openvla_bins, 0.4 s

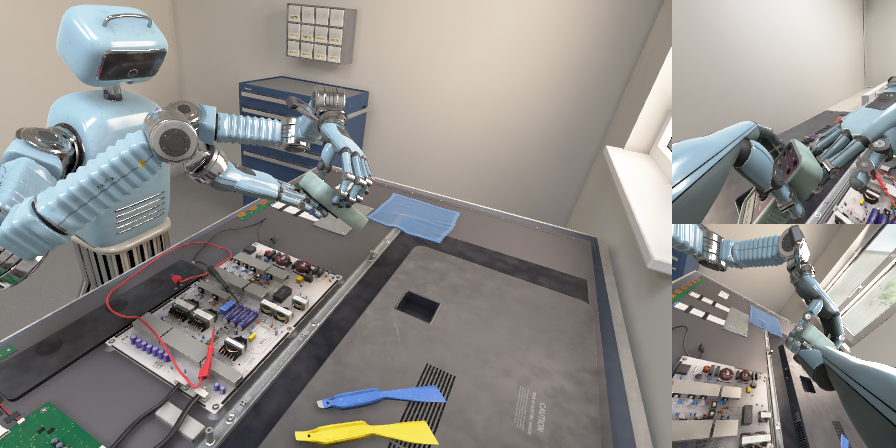R -144 4 736, -16 87 46, 85 -12 52, 53, tips 58 140 61, 29 203 89, 5 216 97, -20 204 90, -45 176 76. L -17 -64 771, -41 90 12, -56 -35 75, 73, tips 15 -42 130, 24 -131 128, 7 -131 128, -11 -132 123, -27 -130 106. Camera 1395, 8 -87 -48

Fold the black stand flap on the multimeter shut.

126 130 128 128 128 128 135 128 128 128 128 128 128 128 130 125 128 130 127 128 128 128 128 128 128 128 128 128 140 129 128 128 128 128 128 128 128 128 128 128 128 128 128 128
